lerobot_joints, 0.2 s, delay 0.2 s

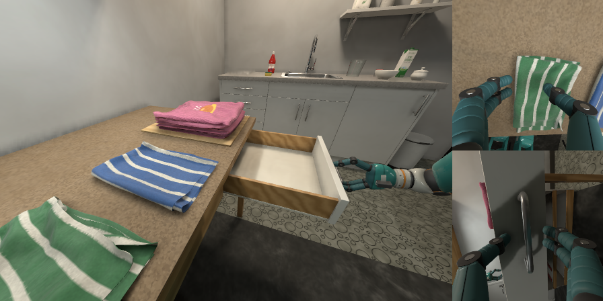R joints 0 59 -83 23 -114 -91 33, 183 -637 714, 93 29 -24, -22 -7 -97, 53, tips 0 -37 146, 12 33 147, -12 33 147. L joints 95 54 -93 94 -84 68 -8, 493 156 910, 5 -4 -100, 40 -92 5, 50, tips 0 34 145, 12 -33 147, -12 -33 147. Torso joints 487. Base. Head -46 32. Camera 171 -64 1066, 60 -61 -52, -72 -70 0
{"right_j1.pos": -0.1, "right_j2.pos": 59.1, "right_j3.pos": -82.8, "right_j4.pos": 23.1, "right_j5.pos": -114.3, "right_j6.pos": -91.4, "right_j7.pos": 33.2, "right_grip.pos": 42, "right_thumb_x.pos": 0.0, "right_thumb_y.pos": -36.9, "right_thumb_z.pos": 146.1, "right_index_x.pos": 11.5, "right_index_y.pos": 32.7, "right_index_z.pos": 146.5, "right_middle_x.pos": -11.5, "right_middle_y.pos": 32.7, "right_middle_z.pos": 146.5, "left_j1.pos": 94.5, "left_j2.pos": 53.5, "left_j3.pos": -92.7, "left_j4.pos": 94.1, "left_j5.pos": -84.3, "left_j6.pos": 68.2, "left_j7.pos": -7.8, "left_grip.pos": 40, "left_thumb_x.pos": 0.0, "left_thumb_y.pos": 34.1, "left_thumb_z.pos": 145.4, "left_index_x.pos": 11.5, "left_index_y.pos": -32.7, "left_index_z.pos": 146.7, "left_middle_x.pos": -11.5, "left_middle_y.pos": -33.2, "left_middle_z.pos": 147.0, "t1.pos": 486.7, "forward.pos": 0.0, "left.pos": 0.0, "turn_left.pos": 0.0, "pan.pos": -45.7, "tilt.pos": 31.5}

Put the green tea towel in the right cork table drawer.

{"right_j1.pos": -4.6, "right_j2.pos": 70.7, "right_j3.pos": -82.2, "right_j4.pos": 44.2, "right_j5.pos": -111.5, "right_j6.pos": -84.0, "right_j7.pos": 24.6, "right_grip.pos": 40, "right_thumb_x.pos": 0.0, "right_thumb_y.pos": -34.9, "right_thumb_z.pos": 145.1, "right_index_x.pos": 11.5, "right_index_y.pos": 32.7, "right_index_z.pos": 146.6, "right_middle_x.pos": -11.5, "right_middle_y.pos": 33.1, "right_middle_z.pos": 146.2, "left_j1.pos": 94.5, "left_j2.pos": 53.5, "left_j3.pos": -92.7, "left_j4.pos": 94.0, "left_j5.pos": -84.3, "left_j6.pos": 68.2, "left_j7.pos": -7.8, "left_grip.pos": 40, "left_thumb_x.pos": 0.0, "left_thumb_y.pos": 34.3, "left_thumb_z.pos": 145.4, "left_index_x.pos": 11.5, "left_index_y.pos": -32.8, "left_index_z.pos": 146.6, "left_middle_x.pos": -11.5, "left_middle_y.pos": -33.3, "left_middle_z.pos": 146.9, "t1.pos": 486.7, "forward.pos": -0.1, "left.pos": 0.1, "turn_left.pos": 0.0, "pan.pos": -45.6, "tilt.pos": 31.5}
